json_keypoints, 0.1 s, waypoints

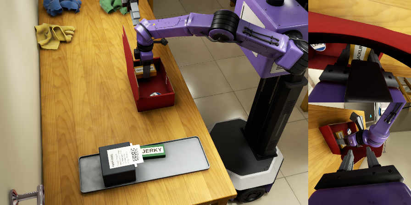R 565 -193 243, -1 91 -42, 0 42 91, 40. L 559 -67 60, 4 1 -100, 1 -100 -1, 54. Base. Camera 772 1020 1028, -16 -67 -73, -97 23 0
{"right": {"points": [565.8, -301.8, 293.8, 565.0, -205.8, 215.9, 564.9, -180.5, 270.1]}, "left": {"points": [554.6, -68.1, 179.9, 559.4, -103.9, 59.6, 559.0, -29.7, 60.3]}, "base": [0.0, 0.0, 0.000]}

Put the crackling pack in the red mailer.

{"right": {"points": [565.5, -300.9, 294.1, 564.9, -205.2, 215.8, 563.9, -179.6, 269.9]}, "left": {"points": [555.1, -68.0, 145.8, 561.1, -104.0, 25.8, 560.6, -31.2, 26.0]}, "base": [-0.1, 0.0, 0.000]}
